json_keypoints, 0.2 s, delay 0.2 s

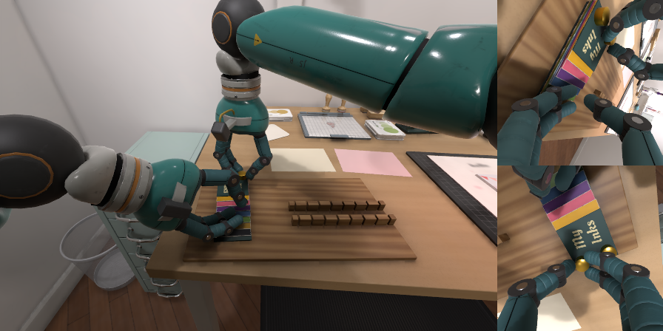R 523 3 44, 0 0 -100, 35 93 0, 10, tips 0 -14 145, 12 13 147, -12 13 147. L 424 16 43, 39 -66 -65, 42 -50 76, 8, tips 0 13 145, 12 -12 147, -12 -12 147. Base. Head -1 35. Camera 195 -2 286, 82 -1 -57, -2 -100 0
{"right": {"points": [522.5, 3.9, 163.7, 517.5, -10.6, 43.8, 528.2, 17.5, 43.7], "thumb": [0.0, -14.2, 145.3], "index": [11.5, 12.9, 146.5], "middle": [-11.5, 13.0, 146.6]}, "left": {"points": [378.1, 95.6, 120.4, 430.2, 9.5, 53.6, 418.4, 23.4, 32.3], "thumb": [0.0, 13.3, 145.2], "index": [11.5, -11.8, 146.6], "middle": [-11.5, -12.0, 146.7]}, "base": [0.0, 0.0, 0.000], "head": [-0.017, 0.609]}

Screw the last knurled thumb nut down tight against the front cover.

{"right": {"points": [522.9, 3.7, 164.8, 515.0, -14.9, 44.9, 530.7, 21.3, 44.7], "thumb": [0.0, -17.7, 145.3], "index": [11.5, 18.4, 146.5], "middle": [-11.5, 17.5, 146.7]}, "left": {"points": [378.1, 95.6, 118.1, 430.6, 8.7, 52.4, 417.8, 23.8, 29.2], "thumb": [0.0, 13.4, 145.0], "index": [11.5, -17.4, 148.4], "middle": [-11.5, -12.6, 146.3]}, "base": [-0.2, -0.2, 0.000]}
